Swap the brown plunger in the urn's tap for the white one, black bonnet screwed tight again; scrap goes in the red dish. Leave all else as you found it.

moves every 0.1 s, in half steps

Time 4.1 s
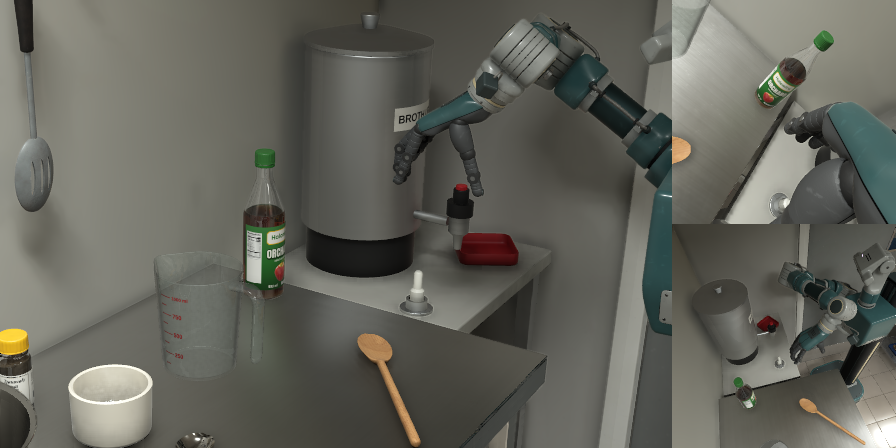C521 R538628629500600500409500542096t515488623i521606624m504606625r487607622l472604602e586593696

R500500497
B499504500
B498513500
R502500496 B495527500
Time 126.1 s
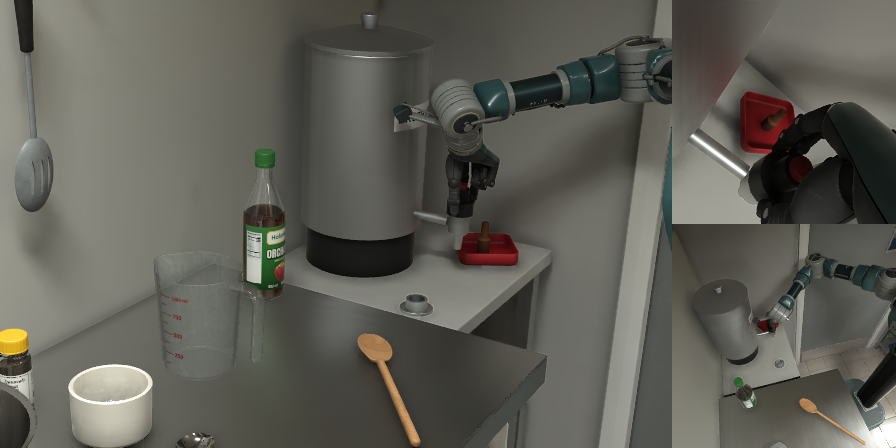C521 R558662706500600501543500590040t517520624i524574626m507574625r490542556l478542551e628598693

R503498498500494500500t500502500i500499500m500499500
R503498498500486500500t500499500i500501500m500501500
R503498498500472500500t499499500i500502500m500502500
R502500499500438500500t499498500i500502500m500502500
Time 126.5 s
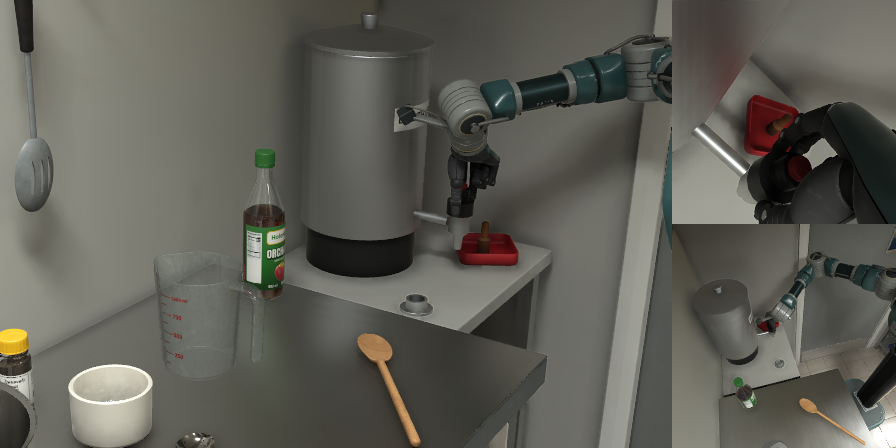C521 R558662706500600500534500594043t518518625i525576626m507576625r490542556l478542551e630598693

R500500497500404500500t499498500i500503500m500503500
R502498499500384500500t499495500i500504500m500503500r500499502l500499502
R500496497500380500500t498497500i499503500r500499504
R500496497501384502500i499501500l501498505
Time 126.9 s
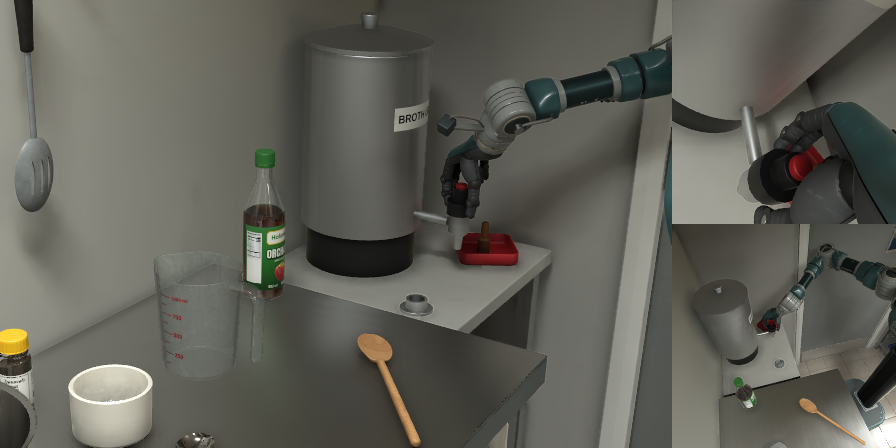C521 R558663706501600500455501589051t516514625i524580626m507579625r490541559l478541553e648595693

R499498496500388503500r500499506l502497504
R500498497500402503500l501498505
R500496497500416503500r500499505l500499504
R500496497500424503500r500500502l500500502
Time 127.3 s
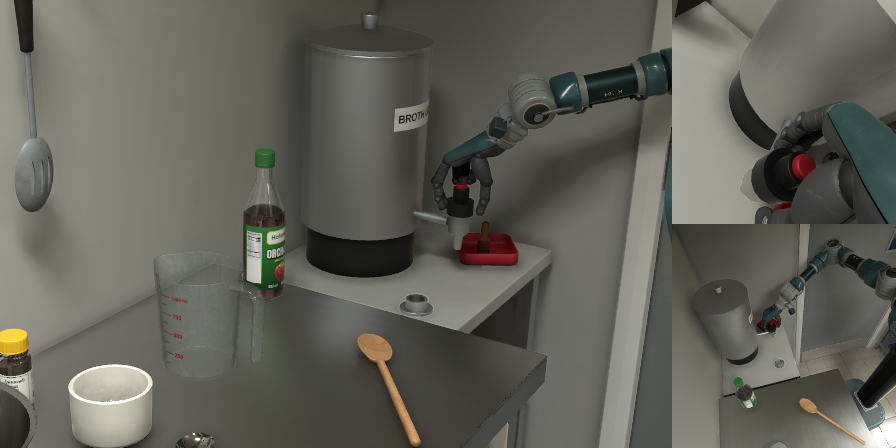C521 R558663706501600499410501543052t515513625i524580626m507580625r490540565l478539559e660592690

R499496498501442504500r500500502l500500501
R500496500502470503500
hold
hold
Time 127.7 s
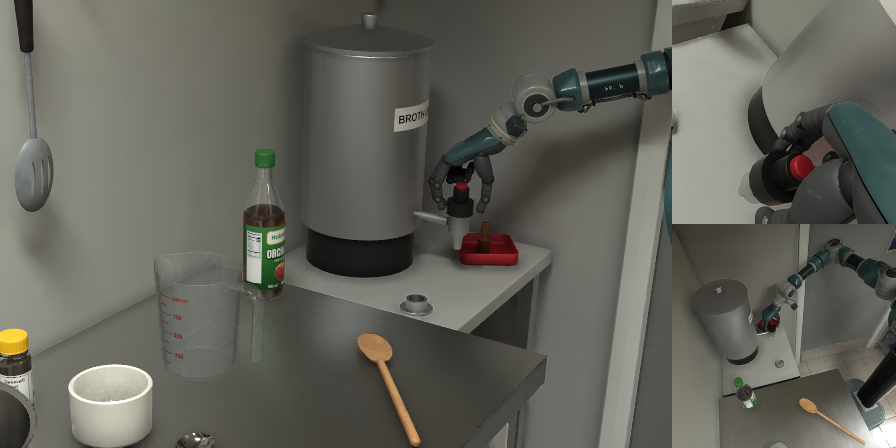C521 R558663706500600500403500525052t515513625i524580626m507580625r490540566l478539559e661592690

R499498496
Rt500503500i500497500m500497500
R500498497500502500500t500509500i500491500m500491500
R502498496500504500500t500502500i500498500m500498500
R502498496500512500500t500506499i500497499m499497499r500500499
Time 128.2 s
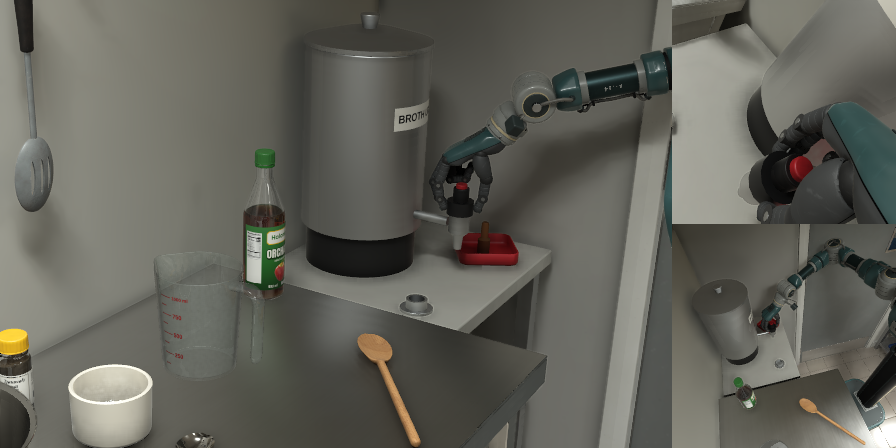C521 R558662706500600500403500525043t515518625i524575626m507575626r490540566l478539559e661592690

R502500496500524500500t501512498i499495499m499495498r500500497l501501498
R502500496499546498500t501517496i499492498m499491497
R502500496499566498500i499492499r500500497l501501497
R500500497500580500500t501516497i499490499m500490498r500500497
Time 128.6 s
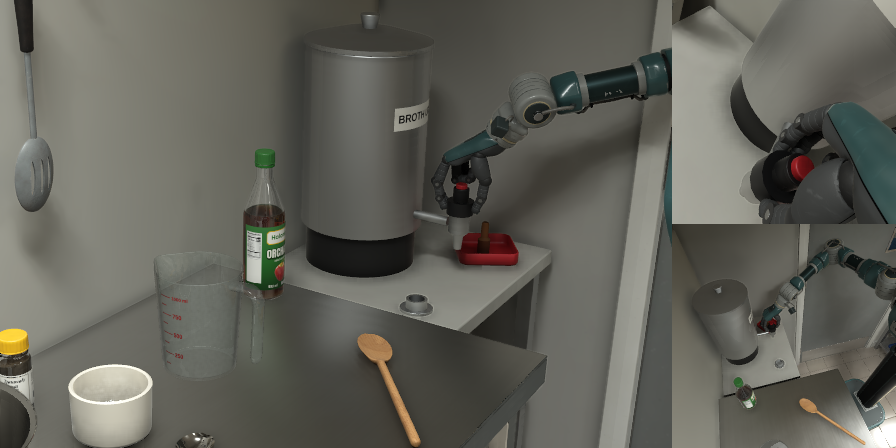C521 R558663706501600499415501552040t515521624i524575625m506575625r490540563l479540557e660593690

R500500497500594500500l501500498e450504513
R500500497500608500500r500500497l500500498
R502500499500618500500i499491498l500500498
R503500498500620500500t501514497i499493498m500492498r500501497l500500498
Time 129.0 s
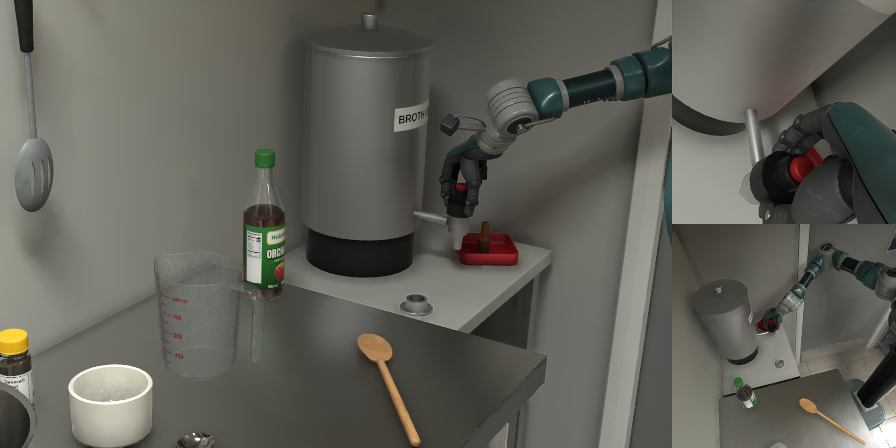C521 R558663706499600500460500592040t515520624i524574626m506575625r490540560l479540555e647594693

R503500498499620498500t502516497m500492498r500501497l500501498
R502500496500612497500t502517497i499492499m500491498l500501498
R504498495500574497500t502516497i499493499m499492498r500501498
Rt502517497i499492499m499491498l500501499
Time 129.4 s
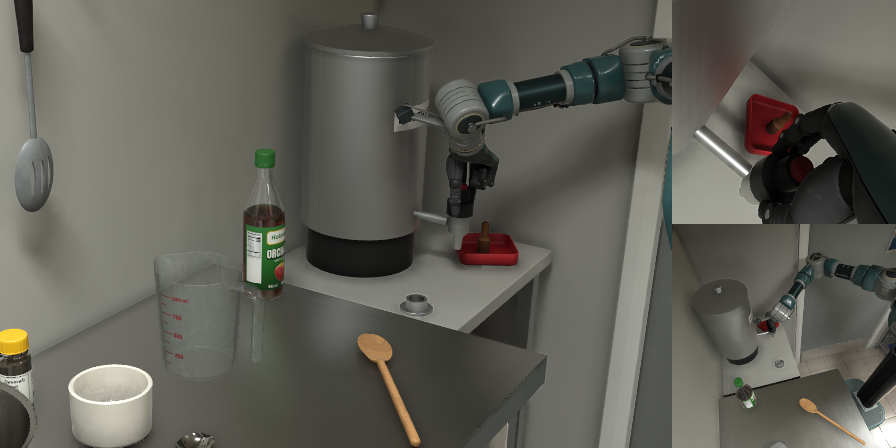C521 R558663706500600500541500591040t515520624i524574625m507575625r490541557l478541552e629598693

Rr500501499l500501499
R503498498500500500500t500515497i499493499m500492498r500502499
Rt500517496i498492498
hold
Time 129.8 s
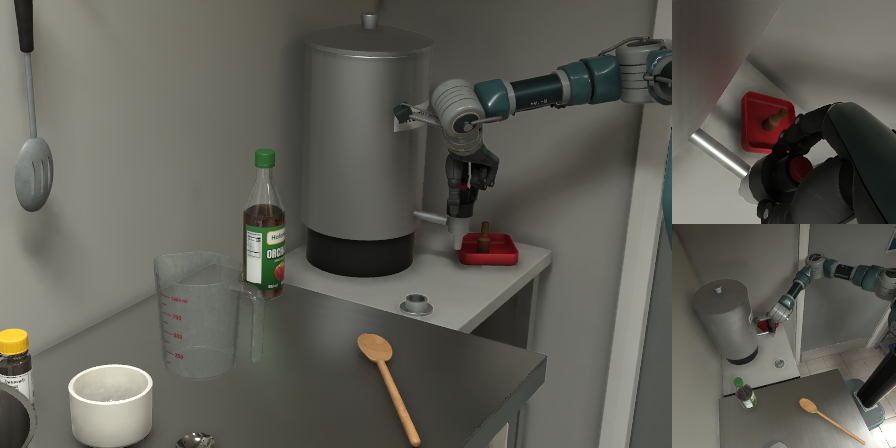C521 R558663706500600500543500590040t516520624i524574625m506574625r490543556l478542551e628598693

Rt500509499i499496500m500496499
R503500498500496500500t501500500i501500500m499500500r500499500
R503500498500490500500t500499500i501501500m500501500
R503500498500482500500t500498500i500502500m500501500
R502498499500458500500t499498500i500502500m500502500
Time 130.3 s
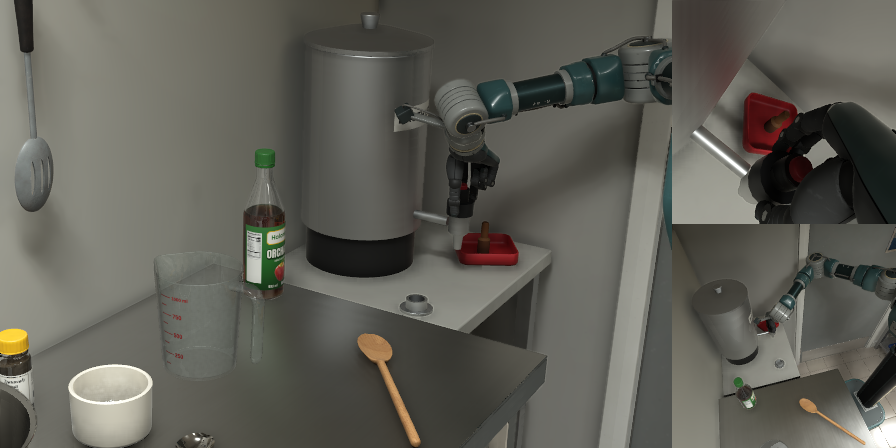C521 R558663706500600500537500593044t517517625i525576625m506576625r490542556l478542551e630598693

R499498498500420500500t499498500i500503500m500503500
R502498499501394502500t499496500i500503500m500504500r500499502l500499503
R502498496501382502500t499497500r500498506
R502498496501382502500r500499505l501498506
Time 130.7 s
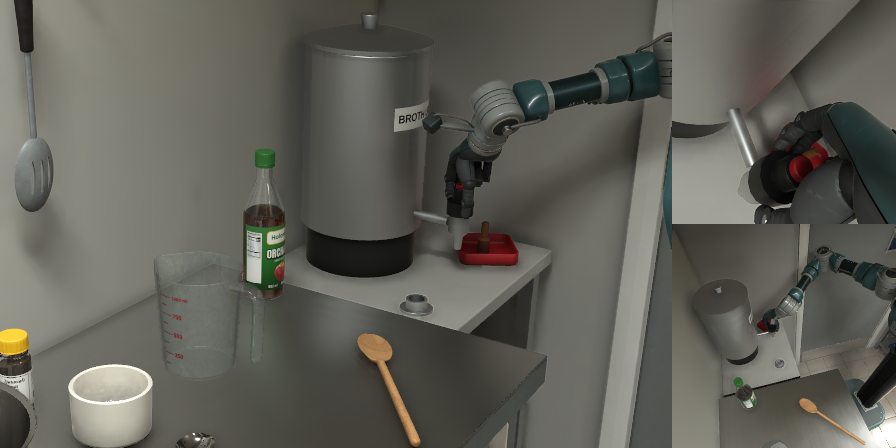C521 R558663706500600499474501596051t516514625i524579625m506580625r490541558l478541553e646595693

R499496498501386502500t499500500l501499503
R499498498501396502500r500500502l500500503
R498496497500410503500i499500500r500500502l500500502
R500496497500422503500
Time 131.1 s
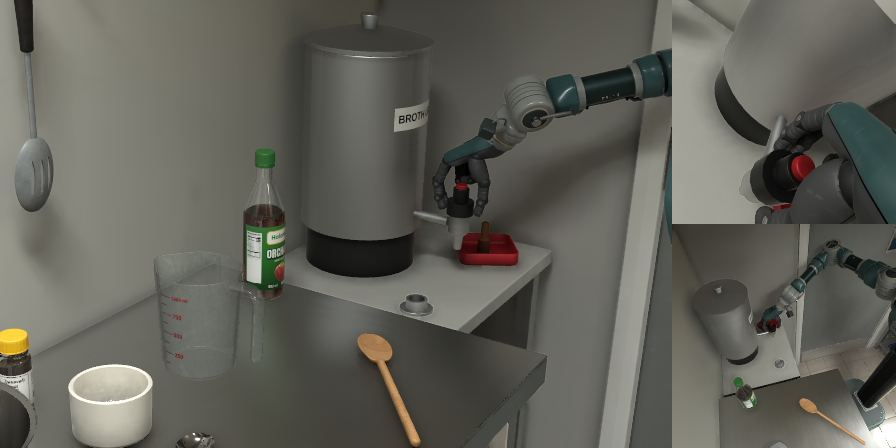C521 R558663706501600500416501555051t515514625i524579625m506580625r490541562l478540557e659593691

R499496498500432503500r500500502
R500496500501456502500r500500502l500500501
Rr500500502
R499498496500496500500r500500502
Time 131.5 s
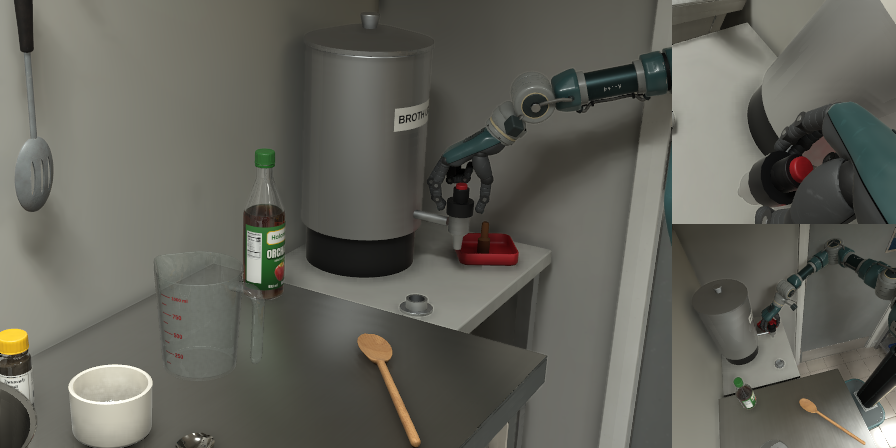C521 R558663706500600500403500525051t515514625i523579625m506580625r490541565l478540558e660592690

Rl501499501
hold
hold
R503498498500502500500t500506500i500495500m500494500
R502498496500506500500t500511500i500489500m500489500
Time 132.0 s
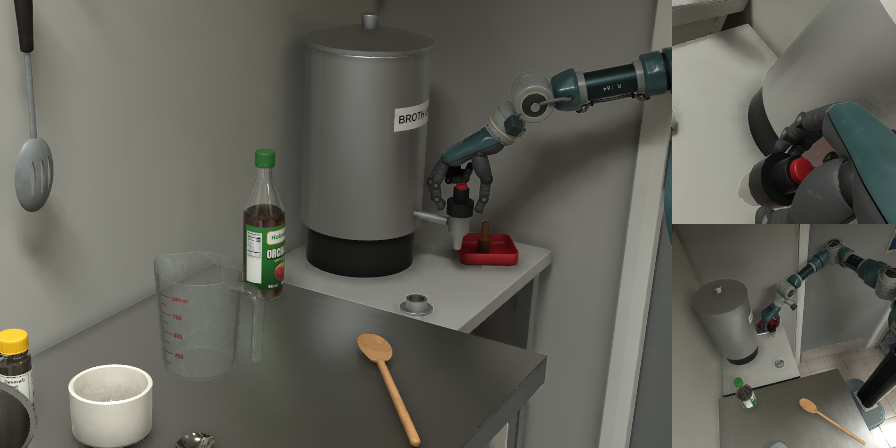C521 R558663706500600500403500525049t515515625i523578625m506579625r490540566l479539560e660592690

R502498496501512502500t500504500i500498500m500498500
R502500496500522500500t500508498i500497499m500498498r500500498l500501498
R504500495499544498500t502515497i499495499m500495498r500500497l500500497
R501500494499564498500t503516497i499492499m500493498
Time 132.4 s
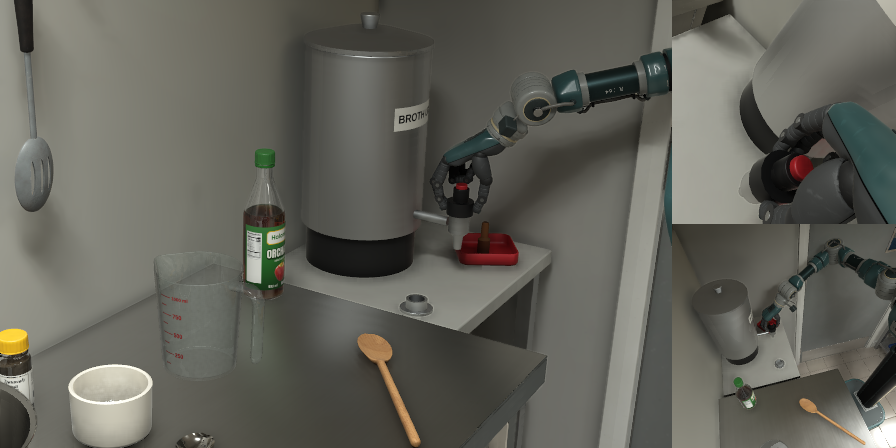C521 R558663706500600499407500536041t514519624i524575625m506575625r490540565l479539558e660593690

R499500496502576499500t503516497i499490498m500491498r500500497l501500497e475500510
R500500497502592499500t503516497r500500497
R500500497500608500500l501501498
R500500497500618500500r499500497l500500498
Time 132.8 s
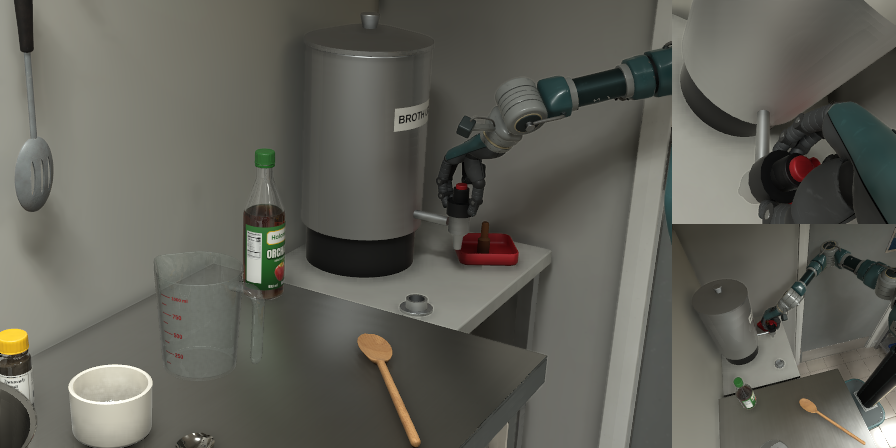C521 R558663706500600499450501586040t515520624i524574625m506574625r491540561l479540555e652594692

R500500497502620499500
R500500497500620497500t503517496r500501497l500500498e391512506
R502498496500614497500
R502498496500578497500
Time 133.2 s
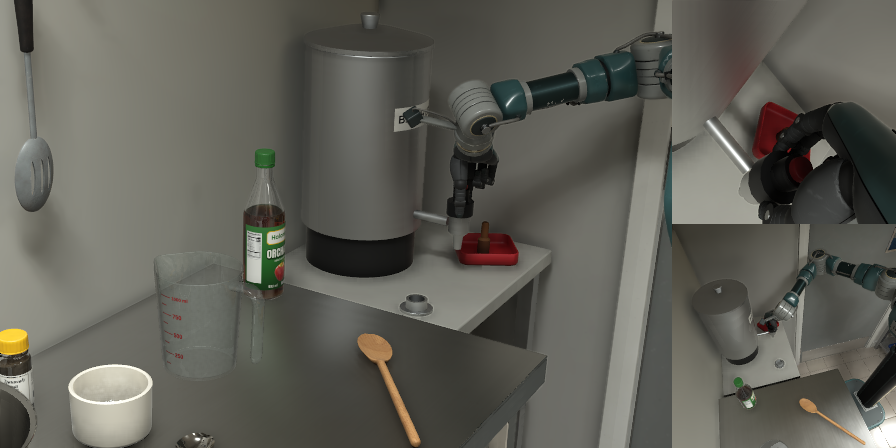C521 R558663706499600500528500596040t515519624i524574625m506574625r490541558l479540553e632597693

Rr500501498l500501499
R503498498500508500500
hold
Rr499501499l500501499
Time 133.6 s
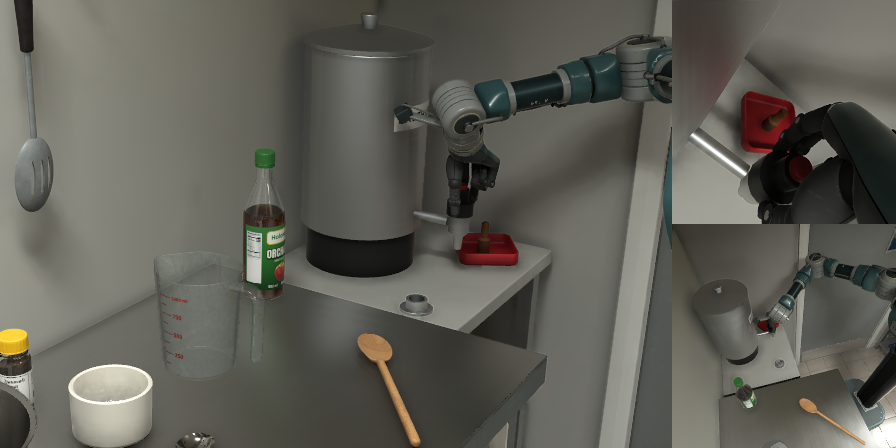C521 R558663706500600500543500590040t515519624i524574625m506573625r490542556l478541552e628598693

Rt501510498i499495499m500496499r500501500
R502498499500498500500t500501500i500499500m500499500r500500501l500500501
R502498499500492500500t500499500i500501500m500501500r500499500l500499501
R500498497500484500500t500499500i500502500m500502500
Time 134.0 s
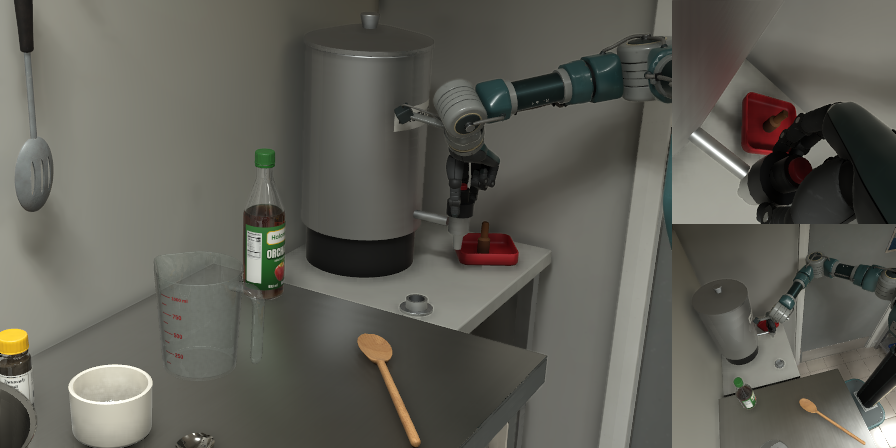C521 R558663706500600500540500592043t516517624i524575625m506574625r490542557l478541552e629597693

R500498497500462500500t500499500i500503500m500503500
R500500497500424500500t500498500i500503500m500503500
R502498499500394500500t500497500i500503500m500503500
R503498498501382502500r500500502l501500501
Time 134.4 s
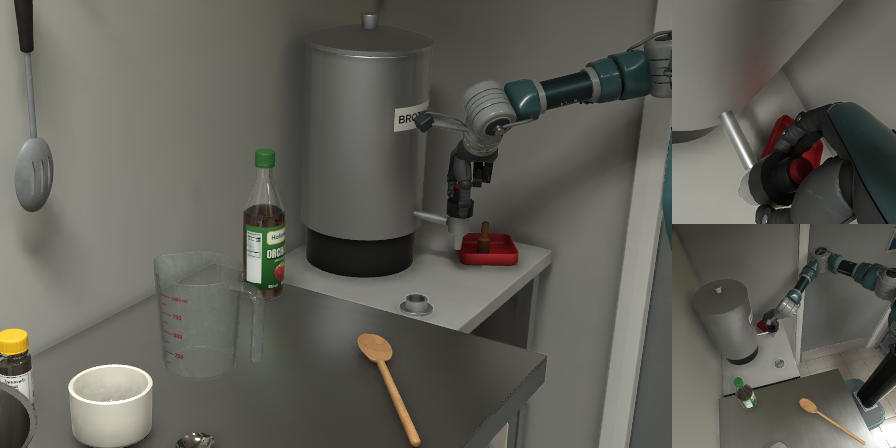C521 R558663706501600500496500600048t516515624i524578625m506577625r490541556l478540552e640596694

R502498496501384502500m500502500l501499502
R499498496501386502500r500499506l501499504
R499498496500394500500t499500500r500499504l500499502
R499498498500408503500l500500502
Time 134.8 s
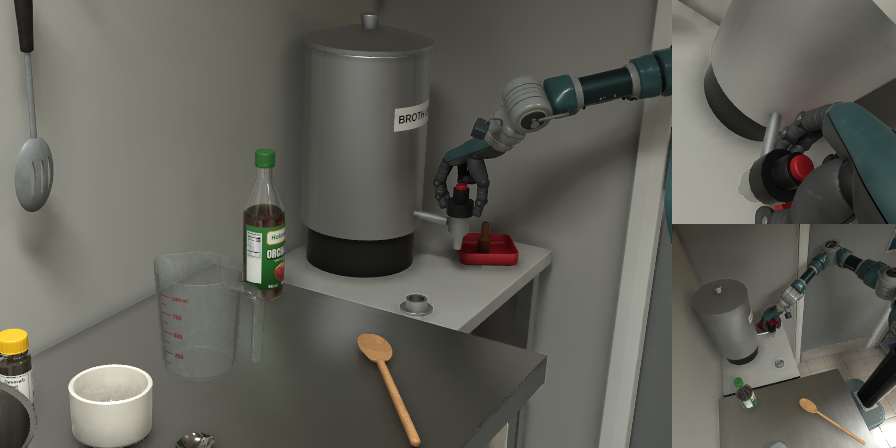C521 R558663706502600500421501562051t515514624i524579625m506579625r490540562l478539555e657593691

R499498498500420503500r500500502l500500502
R499496498500430503500r500499503
R499496498500454503500r500500502
R500496497r500500502l500500502
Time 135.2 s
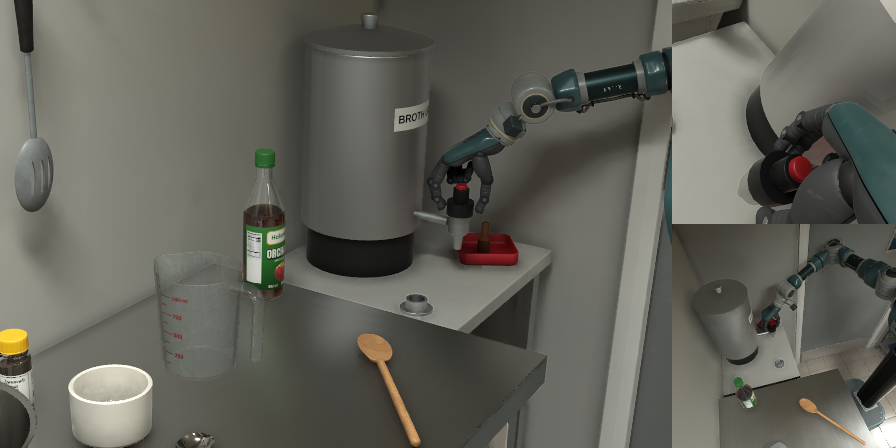C521 R558663706500600500403500525051t515514624i524579625m506579625r490540564l478539557e660592690

R501498494500496500500r500500502
Rr500500502
Rl501500501
hold
Rt500502500i500498500m500498500
Rt500508500i500493500m500493500
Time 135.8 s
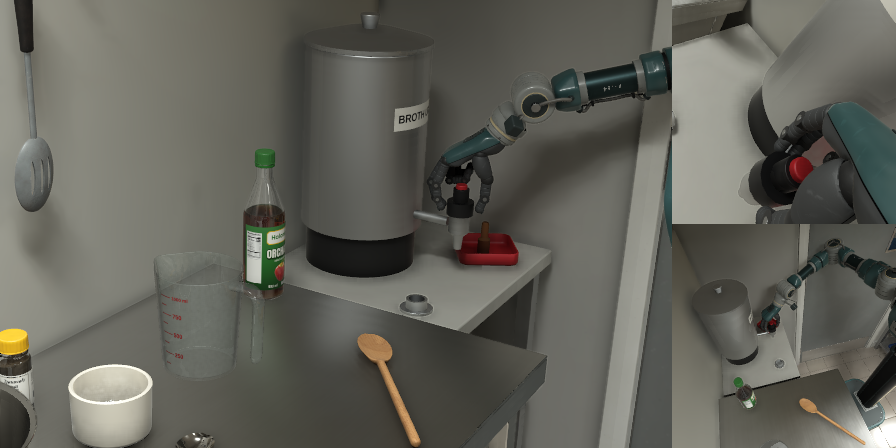C521 R558663706500600500403500525051t515514624i524579625m506579625r490540566l479539559e660592690

R502498496500504500500t500504500i500496500m500495500
R502498496501512502500t500506500m500498500r500500499
R502500496500522500500t501511499i499496500m500497499r500500497l500500498
R502500496500542500500t502517497i499493499m500494498
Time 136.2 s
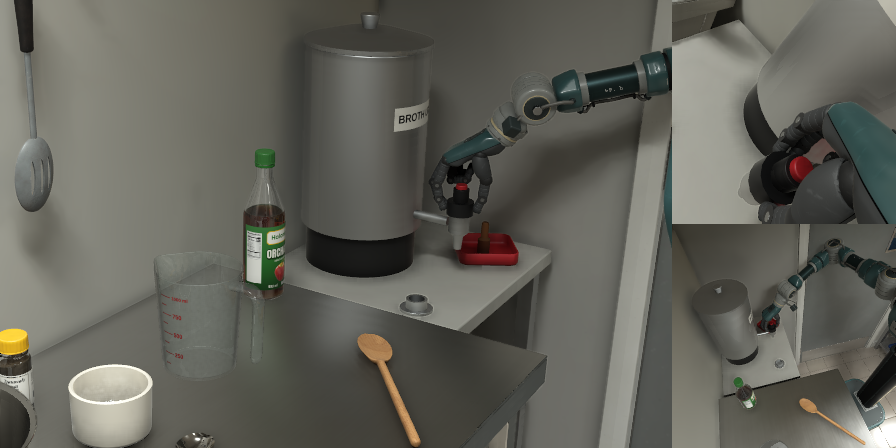C521 R558663706500600500405500532042t514519624i524576625m507575625r490540565l479539559e661592690

R502500496499562498500i499492499r500500497l501500497
R500500497502574499500t503517496i499489498m499491498r500500497
R500500497502590499500m499490498r500500497l501501498e454504513
R500500497500606500500r500500497l500500498
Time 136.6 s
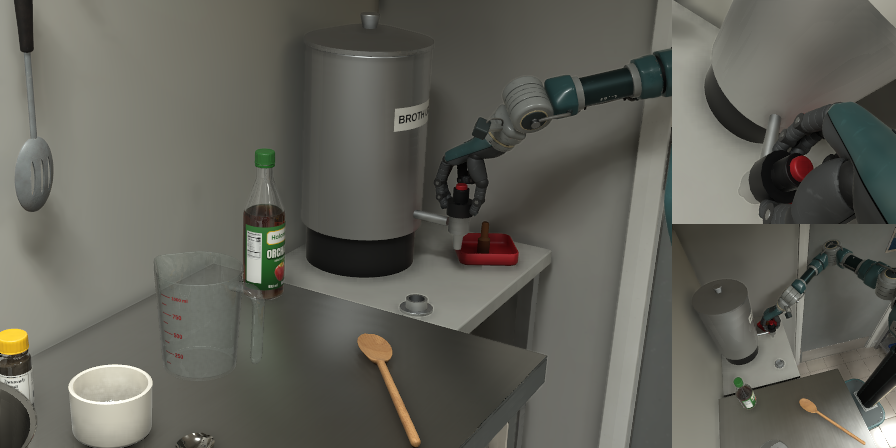C521 R558663706500600500432500573040t515520624i524575625m506574625r491540561l479540556e656593691

R500500497500618500500r500500497l500500498
R500500497500620500500
R502500496499620498500m500493498r500501497l500501498
R502500496499616498500
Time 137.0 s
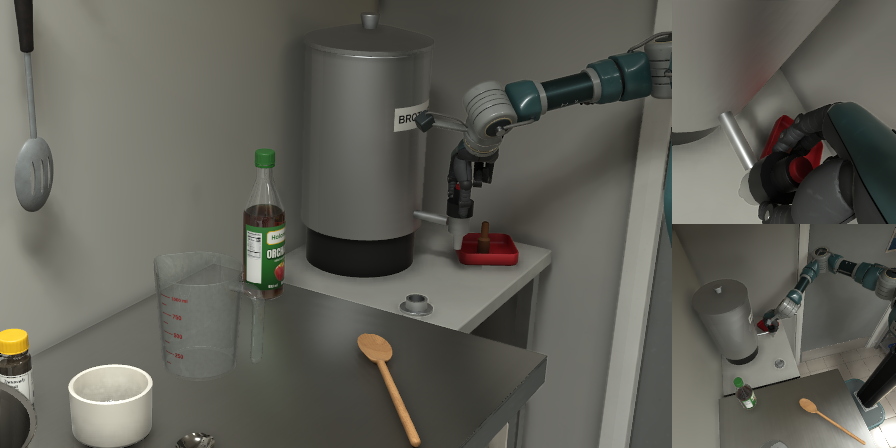C521 R558663706499600500497500600040t515519624i524574625m506573625r491540559l479540554e637597694

R502500496499582498500e429510497
R502498496499538498500r499501499l500501499
hold
hold
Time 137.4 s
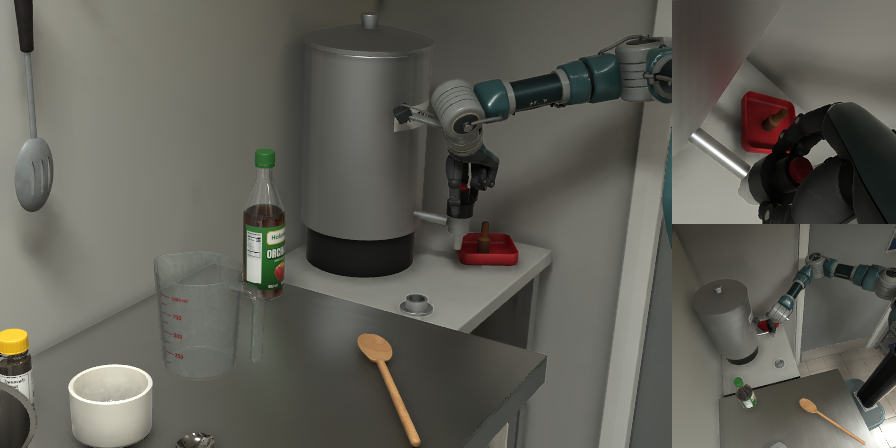C521 R558663706500600500543500590040t515519624i524574625m506573625r490541557l478541552e628598693

R502500496500500500500r500502499l500501499
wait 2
R502498496500498500500t501511498i499495499m500496499
R502498499500496500500t500502500i500499500m500499500r500499500
R502500499500488500500t500499500i500501500m500501500
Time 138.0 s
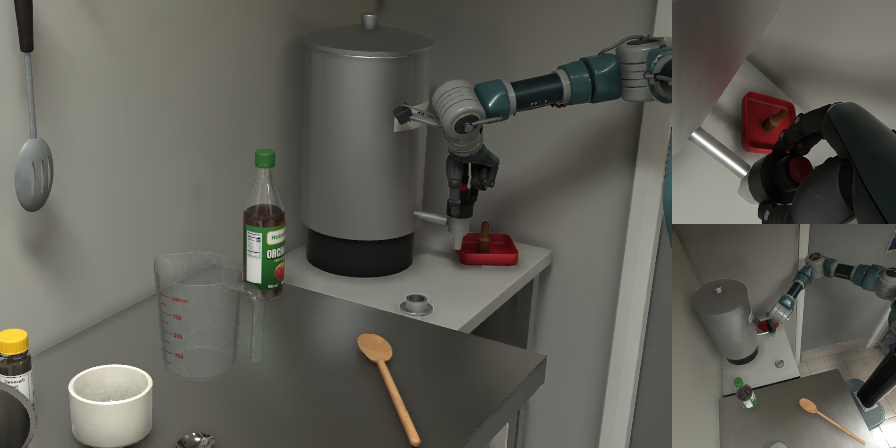C521 R558663706500600500542500591040t515519624i524575625m506574625r490543556l478542551e628598693

R502500499500474500500t500499500i500501500m500501500
R500500497500440500500t500499500i500502500m500502500
R500498497500406500500t499498500i500503500m500503500
R503498498501386502500t499496500i500503500m500504500
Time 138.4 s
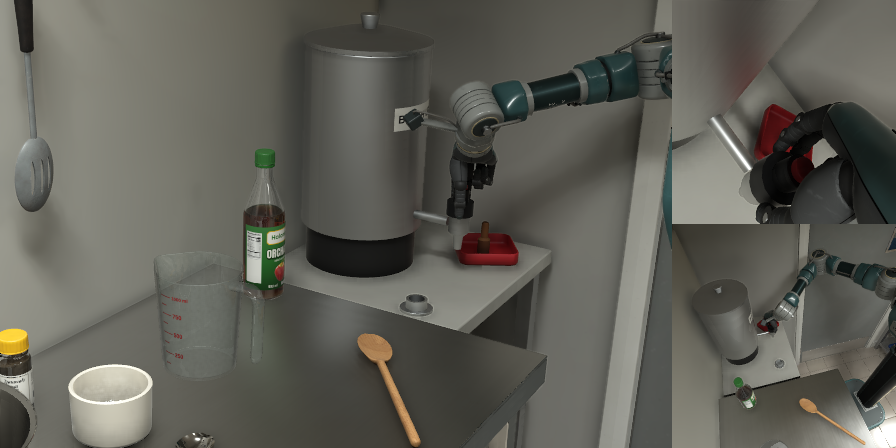C521 R558663706501600500504500600046t516516624i524577625m506576625r490542556l478542551e637596694

R503496498501382502500m500503500
R500498497501384502500t500498500r500500503l500500503
R498498497501388502500i500501500m500501500r500499503l501498505
R499498496500402503500r500499507l501497506
